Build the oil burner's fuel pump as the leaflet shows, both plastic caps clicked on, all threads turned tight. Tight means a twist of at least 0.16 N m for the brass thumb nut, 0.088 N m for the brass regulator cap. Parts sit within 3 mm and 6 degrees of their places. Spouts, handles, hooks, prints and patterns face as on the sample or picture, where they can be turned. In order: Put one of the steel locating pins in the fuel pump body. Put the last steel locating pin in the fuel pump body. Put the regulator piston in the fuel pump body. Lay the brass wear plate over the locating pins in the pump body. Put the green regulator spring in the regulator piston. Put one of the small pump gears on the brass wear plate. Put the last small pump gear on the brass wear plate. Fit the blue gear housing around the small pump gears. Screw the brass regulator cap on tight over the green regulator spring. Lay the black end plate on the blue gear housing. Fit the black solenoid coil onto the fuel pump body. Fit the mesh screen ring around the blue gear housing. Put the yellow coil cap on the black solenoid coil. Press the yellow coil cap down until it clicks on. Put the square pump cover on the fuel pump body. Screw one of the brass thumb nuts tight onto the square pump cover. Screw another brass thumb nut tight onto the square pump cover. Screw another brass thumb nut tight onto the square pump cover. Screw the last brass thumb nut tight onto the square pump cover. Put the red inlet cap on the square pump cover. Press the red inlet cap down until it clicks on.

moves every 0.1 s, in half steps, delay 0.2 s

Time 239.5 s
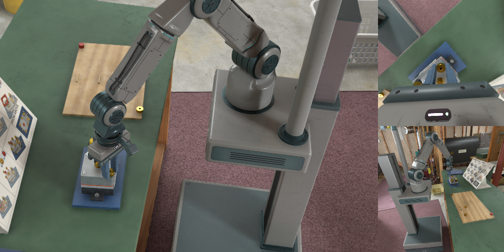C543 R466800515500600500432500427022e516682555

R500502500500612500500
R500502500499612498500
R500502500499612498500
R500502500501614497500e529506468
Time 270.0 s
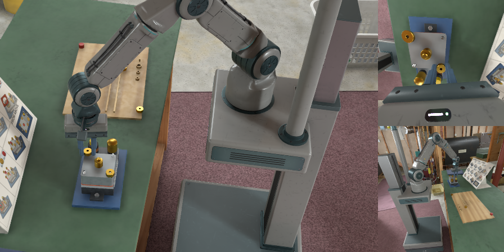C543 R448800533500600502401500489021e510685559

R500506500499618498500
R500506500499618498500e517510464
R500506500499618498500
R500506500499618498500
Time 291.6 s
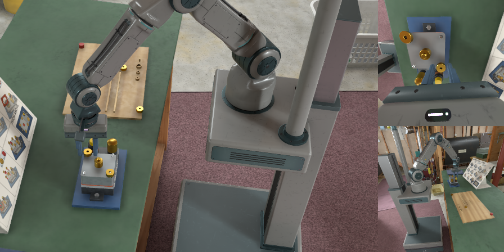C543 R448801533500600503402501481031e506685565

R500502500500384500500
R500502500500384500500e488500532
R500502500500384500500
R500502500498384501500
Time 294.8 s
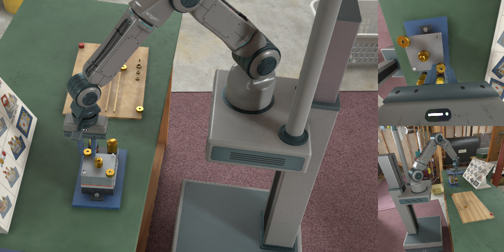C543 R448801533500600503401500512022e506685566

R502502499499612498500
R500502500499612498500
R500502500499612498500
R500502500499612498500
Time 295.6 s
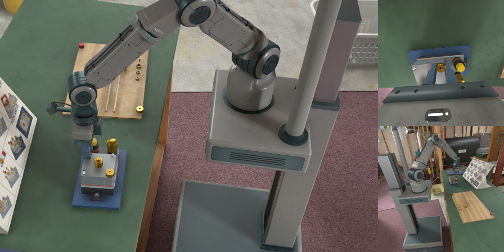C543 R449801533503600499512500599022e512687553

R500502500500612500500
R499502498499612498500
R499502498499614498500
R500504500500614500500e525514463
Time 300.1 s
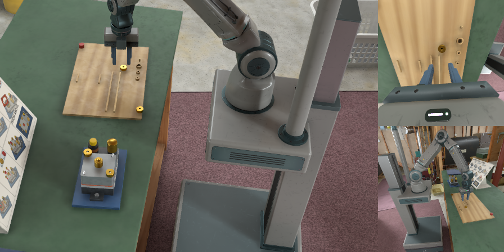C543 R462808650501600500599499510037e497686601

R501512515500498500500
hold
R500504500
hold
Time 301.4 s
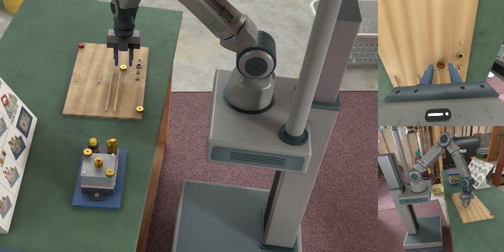C543 R462817657500600501600500505037e492692608

R500508500
hold
hold
R500502500500500500463
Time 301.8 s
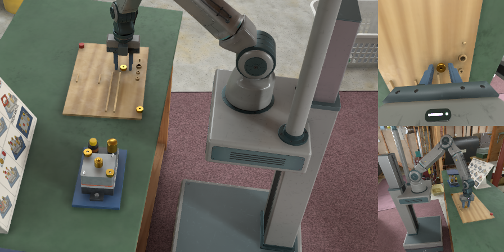C543 R462821657500600500600499505037e490695609

hold
hold
hold
R500496500
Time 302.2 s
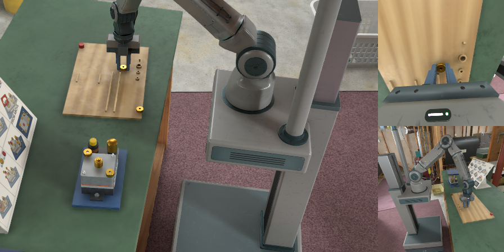C543 R462821657500600500600499505021e490695609

R500484500
R501472491500496500500
R501468474500486500500
R503468450500476500500
R502468429500466500500
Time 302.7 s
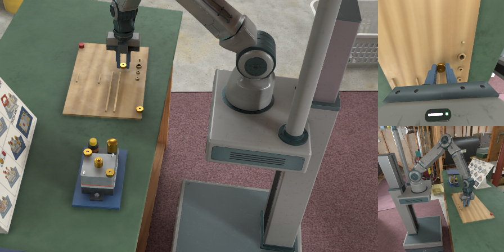C543 R462817657500600501600500506021e492693608

R504470416500462500500
R504474411500460500500
R504478411499460498500
R504478411499460498500
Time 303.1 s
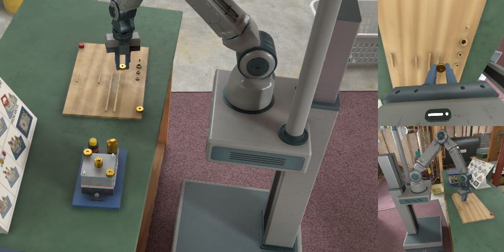C543 R462811644500600501596500527021e498685600

R504480411499462498500
R503480409500462500500e539474456
R501480410500460500500e539476456
R503482409500460500500e540478462
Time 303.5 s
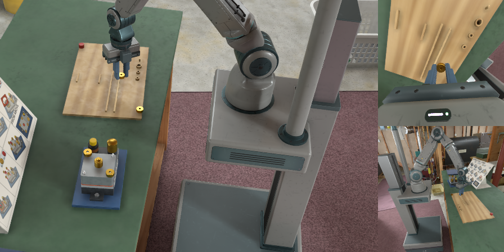C543 R463806626501600501585499552021e506678591

R504482411498462501500e537480467
R504482411498462501500e538482469
R503484409499460498500e536484470
R503486409499460498500
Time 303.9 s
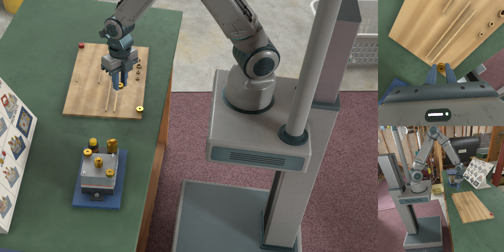C543 R464801608500600501568499574021e513674583

R503486409500460500500
R503484409500460500500
R503486409500462500500
R503488409500462500500
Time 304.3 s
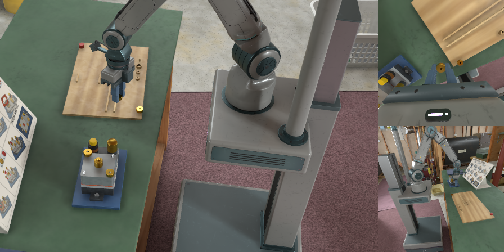C543 R464798589500600501544499590021e519672578

R503488409500460500500
R503488408498460501500
R503490408497462499500
R503492408500462500500
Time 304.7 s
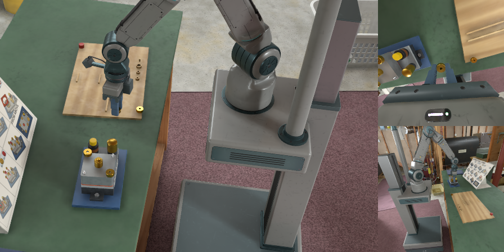C543 R465795571500600501518499598021e523671573

R503496409500460500500
R503498409500460500500
R503500414500464500500
R504506422500466500500
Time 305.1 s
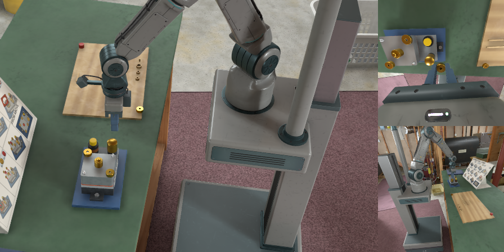C543 R465793552500600501490499600021e525672567

R503512439498472501500e498512471
R501516461498480501500e496512478
R499514479500490500500e495508487
R501512491500494500500
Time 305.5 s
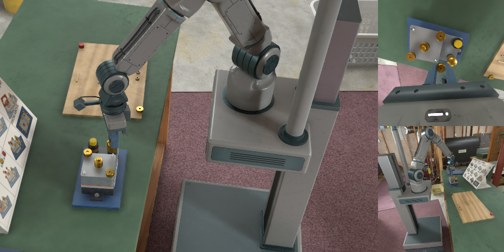C543 R466793536500600501467499594021e524675561

hold
hold
hold
R500510500
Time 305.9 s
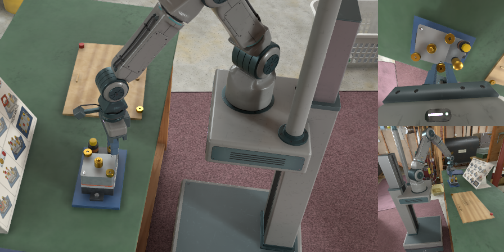C543 R466795533500600501462499592021e523676559

R500516500
R500520500
R500516500
R500518500
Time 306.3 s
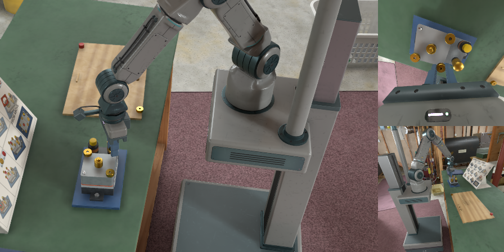C543 R466797533500600501462499592021e523677559

R500518500
R500514500
R500506500
hold
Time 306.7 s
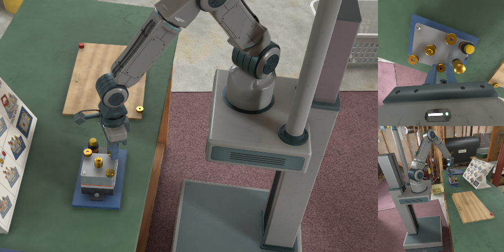C543 R466800533500600501462499592021e521678558

hold
R500506500500546500500
R500506500500592500500
R500506500500618500500
R500506500499620498500
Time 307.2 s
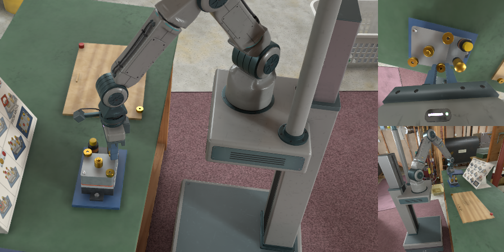C543 R466800533500600501480499598021e521678557

R500506500499620498500
R500506500500620500500e524512461
R500506500500620500500
R500506500500620500500
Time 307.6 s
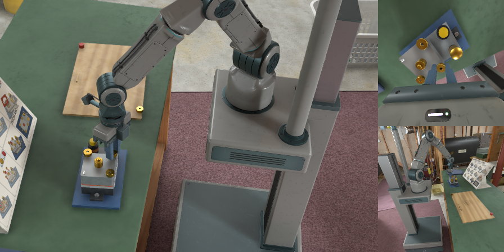C543 R466800533500600500559500581021e525680551

R500508500499620498500
R500508500499620498500
R500508500502620499500e527522456
R500508500501620497500e529526456
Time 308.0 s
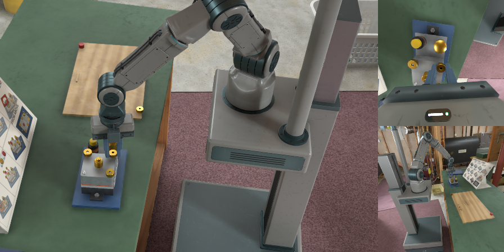C543 R466800533500600499599500511021e530682544

R500508500499620498500
R500508500499622498500
R500508500501620497500
R500508500499612498500
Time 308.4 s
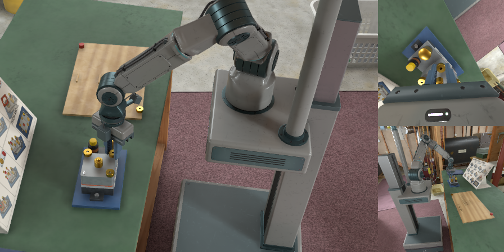C543 R466800533500600499575500434021e535687536

R500508500499574498500
R499508498499532498500
hold
hold
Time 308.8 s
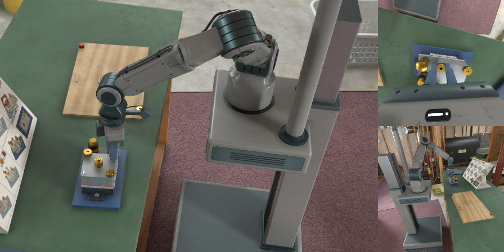C543 R466800533499600500522500402021e538692529

R500508500500494500510
R500508500500482500500
R500506500499446498500
R500500500499410498500e484476527
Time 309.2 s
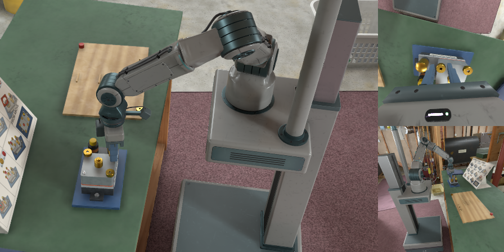C543 R466801533499600500523500403031e539692529

R500500500498388501500
R500500500498382501500
R501500502500382500500
R500502500500384500500
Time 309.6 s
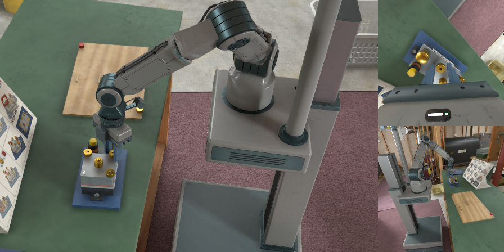C543 R466801533500600499576500435031e535688534

R502502499499384503500
R500502500498382501500
R501500502500382500500e483482534
R498502501500384500500
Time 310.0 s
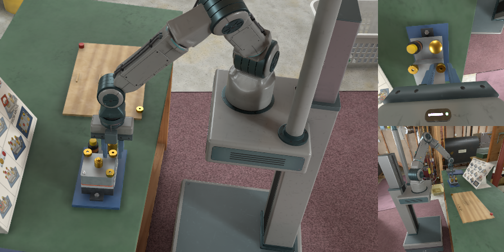C543 R466801533500600500599500511031e531683542

R500502500500384500500
R500500500500384500500
R500500500498382501500
R500502500498382501500
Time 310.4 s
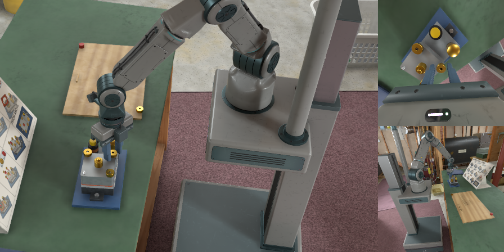C543 R466801533501600500559499581031e526681549

R501502502500384500500
R501502502501384502500
R500502500500384500500e487494528
R501502502500384500500
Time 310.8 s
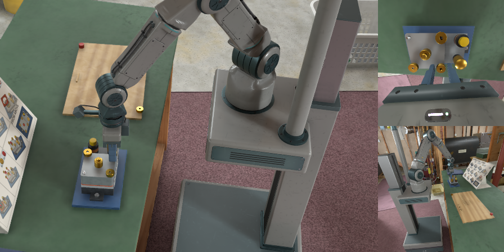C543 R466801533500600501481499598031e522679556

R500502500500382500500
R500502500498382501500
R500502500498384501500
R500502500500384500500
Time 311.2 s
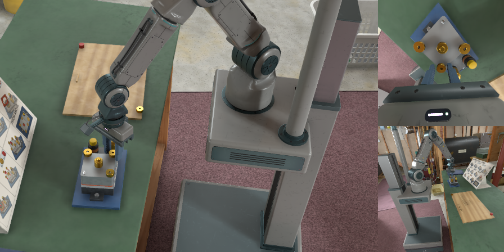C543 R466801533500600501415500553031e518678562

R500502500500384500500
R500502500500384500500
R501502502500384500500
R501502502500382500500e486500531
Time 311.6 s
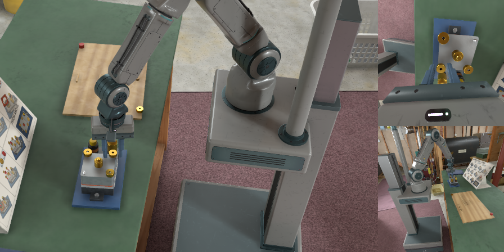C543 R466801533500600500403500474031e514678569

R500502500498382501500
R500502500498382501500
R500502500500384500500
R500502500500384500500
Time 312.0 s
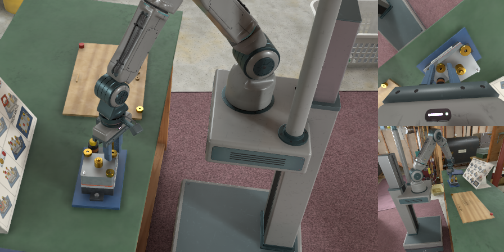C543 R466800533500600500454500411031e509679575

R500502500500384500500
R501502502498384501500
R501502502500384500500
R500502500500392500500e467522550
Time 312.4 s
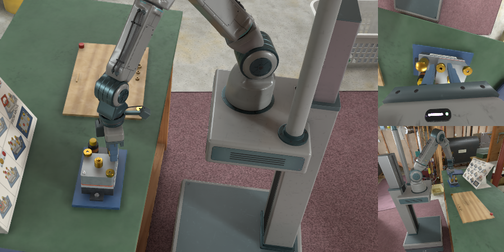C543 R466800533500600500523500403031e505681582

R500502500500430500500
hold
R502502499500496500500
hold
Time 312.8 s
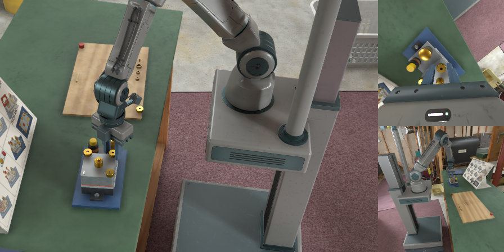C543 R466800533500600500581500442031e499685591

R500502500500500500480
hold
hold
hold
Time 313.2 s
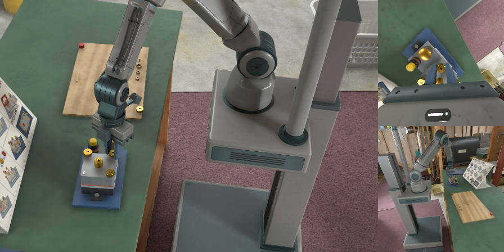C543 R466800533500600500582500442021e498685591

R500502500500508500500e499500509
R500502500500546500500e499500509
R500502500500588500500
R500502500500614500500
R500502500500618500500
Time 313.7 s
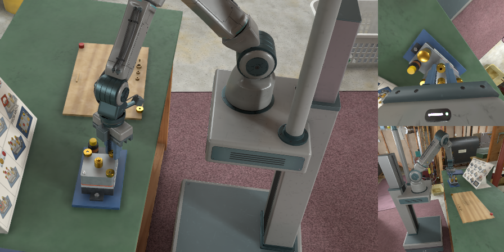C543 R466800533500600500575500433021e498685592

R500502500500618500500
R500502500500618500500
R500502500500618500500
R500502500500618500500
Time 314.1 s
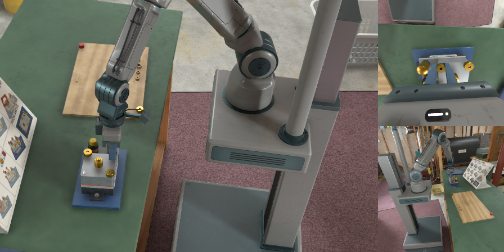C543 R466800533500600500493500400021e502682585

R500502500500618500500
R500502500500618500500
R500502500500618500500
R500502500502618499500
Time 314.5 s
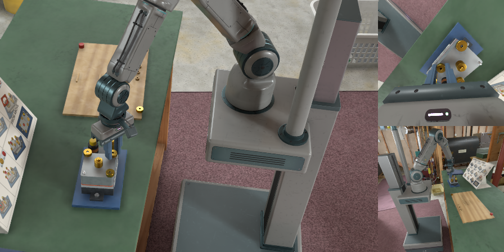C543 R466801533499600500422499438021e507679579

R500502500502618499500
R500500500500618500500
R500500500500616500500
R500500500499616498500
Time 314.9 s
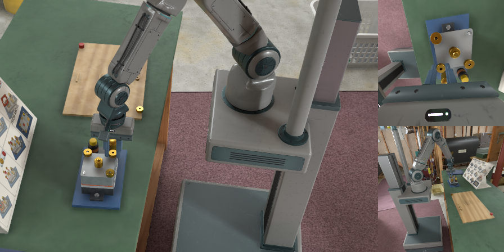C543 R466801533499600501401499516021e512678572

R500500500499618498500
R500500500500618500500e526498467
R500500500500618500500
R500500500500618500500
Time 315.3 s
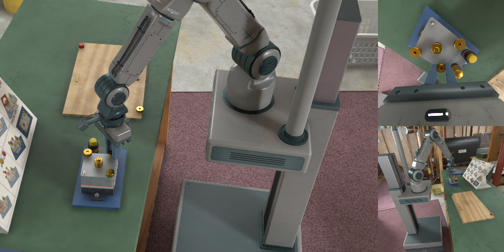C543 R466801533500600501445500583021e516678566

R502500499500618500500
R502502499499618498500
R502502499499616498500
R502502499499616498500
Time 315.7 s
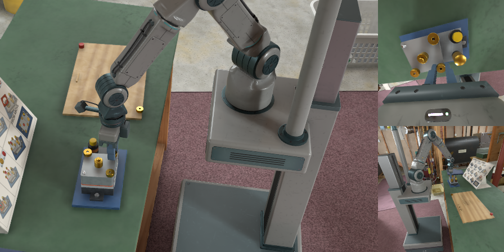C543 R466801533500600500524500597021e520678559

R502502499499618498500
R502502499499618498500e527508463
R500502500501618497500
R500502500501618497500
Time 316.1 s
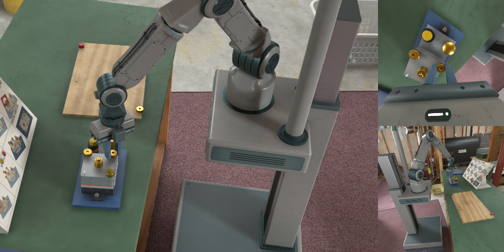C543 R466801533500600500588500548021e524679553

R500502500501618497500
R499502498499616498500
R499502498499618498500
R499502498499618498500e530522455
